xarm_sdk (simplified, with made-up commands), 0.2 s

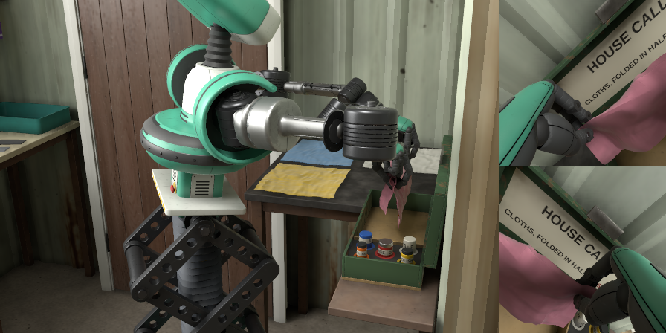R 418 -204 955, 20 -14 -97, 84 -48 24, 0, tips 14 39 122, 24 49 125, 6 54 122, -10 42 56, -22 42 51. L 526 -51 954, 21 -14 -97, -73 64 -24, 0, tips 15 -38 124, 25 -51 126, 3 -53 125, -10 -43 56, -22 -42 51. Base. Camera -241 -1381 1487, 24 91 -34, 96 -26 -3
right.set_servo_cartesian([417.5, -203.8, 954.6, 165.8, 1.1, 60.1])
right.set_gripper_position(0)
right.move_thumb(13.8, 39.3, 122.0)
right.move_index(23.9, 49.3, 125.4)
right.move_middle(5.6, 53.8, 122.1)
right.move_ring(-9.8, 42.5, 55.9)
right.move_little(-21.7, 41.7, 50.8)
left.set_servo_cartesian([526.4, -50.5, 954.3, -165.9, 1.9, -131.0])
left.set_gripper_position(0)
left.move_thumb(14.6, -38.4, 123.9)
left.move_index(24.7, -50.7, 125.9)
left.move_middle(3.0, -53.0, 124.9)
left.move_ring(-10.2, -42.7, 55.7)
left.move_little(-21.8, -41.7, 51.0)
base.move(0.0, 0.0, 0.0)

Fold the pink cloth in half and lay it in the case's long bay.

right.set_servo_cartesian([417.9, -204.5, 954.7, 165.9, 1.2, 60.1])
right.move_thumb(18.9, 64.4, 110.0)
right.move_index(18.2, 31.6, 117.1)
right.move_middle(5.6, 47.0, 118.7)
right.move_ring(-9.9, 42.6, 55.8)
right.move_little(-21.0, 40.8, 51.5)
left.set_servo_cartesian([523.7, -56.4, 953.6, -165.3, 1.9, -131.0])
left.set_gripper_position(4)
left.move_thumb(18.8, -69.1, 108.6)
left.move_index(18.5, -32.9, 117.6)
left.move_middle(5.1, -38.7, 117.1)
left.move_ring(-10.5, -42.3, 55.9)
left.move_little(-21.2, -41.4, 51.3)
